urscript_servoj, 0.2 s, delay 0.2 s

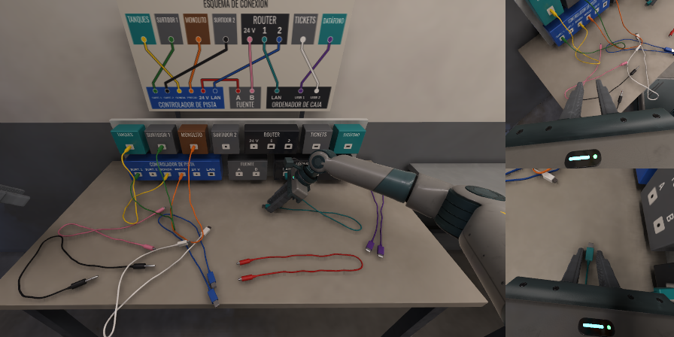R joints 74 34 -84 83 99 -57 -40, 694 -69 17, 8 57 -82, 99 -13 0, 30. L joints 124 97 -105 108 105 -77 -22, 499 550 245, 47 -33 -82, -57 -82 0, 30. Torso joints 648. Base. Head 0 36. Camera 139 1 590, 81 0 -59, 0 -100 0
servoj([1.2854, 0.5875, -1.4585, 1.4527, 1.7229, -0.9989, -0.7056]) # right
rq_move(196) # right
servoj([2.1654, 1.6872, -1.8312, 1.8838, 1.8374, -1.3385, -0.3783]) # left
rq_move(196) # left
set_torso([0.648])
set_base([0.000, 0.000, 0.0000])
set_head([-0.0019, 0.6284])

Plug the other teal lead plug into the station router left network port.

servoj([1.2919, 0.5901, -1.4600, 1.4566, 1.7249, -1.0009, -0.6971]) # right
rq_move(255) # right
servoj([2.1652, 1.6856, -1.8313, 1.8822, 1.8379, -1.3387, -0.3782]) # left
